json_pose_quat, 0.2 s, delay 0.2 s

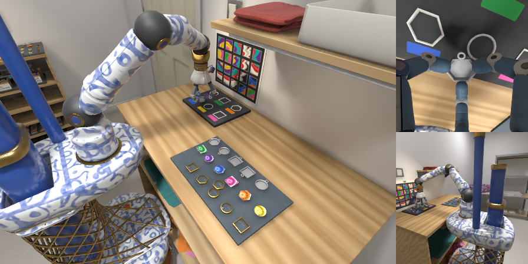R 547 53 54, 0 0 -100, -18 -98 0, 32, tips 0 -25 133, 20 11 132, -20 11 133. Base. Camera 65 -678 556, 42 66 -63, 84 -55 -2
{"arm": {"position": [0.547, 0.053, 0.054], "rotation": [0.001, -0.996, 0.091, 0.003], "gripper": 0.032, "thumb": [0.000, -0.025, 0.133], "index": [0.020, 0.011, 0.132], "middle": [-0.020, 0.011, 0.133]}, "base": [0.000, 0.000, 0.000]}

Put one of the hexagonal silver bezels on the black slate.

{"arm": {"position": [0.570, 0.114, 0.051], "rotation": [0.002, -0.968, 0.251, 0.001], "gripper": 0.017, "thumb": [0.000, -0.018, 0.129], "index": [0.010, 0.006, 0.127], "middle": [-0.010, 0.005, 0.128]}}
